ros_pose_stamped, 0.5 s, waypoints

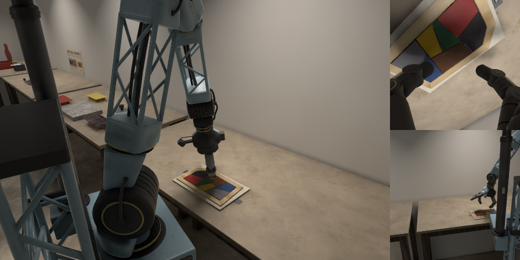R 428 241 89, 23 16 -96, 41 88 24, 70, tips 0 -48 174, 30 124 157, 0 46 177, -30 124 157. Base. Camera -39 -551 641, 42 82 -40, 88 -47 -3
pose: {position: {x: 0.4284, y: 0.2413, z: 0.0891}, orientation: {x: 0.224, y: 0.965, z: 0.104, w: 0.093}}
gripper: {position: 0.0702}
thumb: {thumb_x: 0.0000, thumb_y: -0.0476, thumb_z: 0.1744}
index: {index_x: 0.0303, index_y: 0.1243, index_z: 0.1569}
middle: {middle_x: 0.0000, middle_y: 0.0459, middle_z: 0.1766}
ring: {ring_x: -0.0303, ring_y: 0.1243, ring_z: 0.1572}
base: {forward: 0.0000, left: 0.0000, turn_left: 0.000}

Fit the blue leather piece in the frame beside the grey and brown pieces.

pose: {position: {x: 0.3920, y: 0.2905, z: 0.1259}, orientation: {x: 0.477, y: 0.866, z: 0.143, w: 0.046}}
thumb: {thumb_x: 0.0000, thumb_y: -0.0481, thumb_z: 0.1740}
index: {index_x: 0.0303, index_y: 0.1236, index_z: 0.1577}
middle: {middle_x: 0.0000, middle_y: 0.0449, middle_z: 0.1763}
ring: {ring_x: -0.0303, ring_y: 0.1240, ring_z: 0.1577}
base: {forward: -0.0001, left: 0.0000, turn_left: 0.000}
